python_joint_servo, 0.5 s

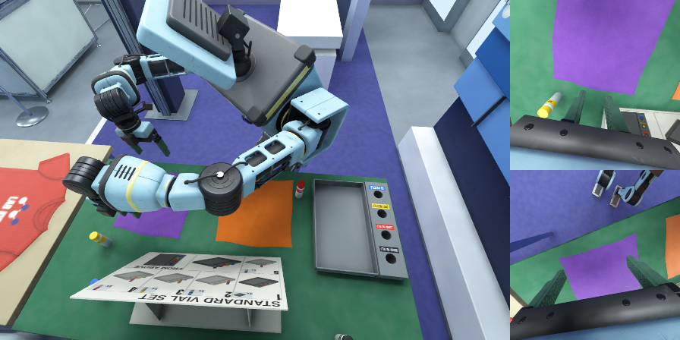R joints 123 31 -75 103 100 -99 36, 480 -98 129, -7 14 -99, -61 78 15, 110. L joints 131 10 -91 58 -83 95 -91, 633 72 118, 1 0 -100, -65 76 -1, 35. Torso joints 330. Base. Camera 488 545 760, -31 -46 -83, -78 62 -4
right.servo_j([2.141, 0.545, -1.301, 1.796, 1.751, -1.723, 0.624])
right.gripper.move(0.110)
left.servo_j([2.292, 0.177, -1.588, 1.016, -1.448, 1.652, -1.588])
left.gripper.move(0.035)
torso.move(0.330)
base.move(0.000, 0.000, 0.000)

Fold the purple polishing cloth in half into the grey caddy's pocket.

right.servo_j([2.257, 0.409, -1.434, 1.784, 1.736, -1.722, 0.679])
left.servo_j([2.291, 0.177, -1.589, 1.016, -1.449, 1.650, -1.588])
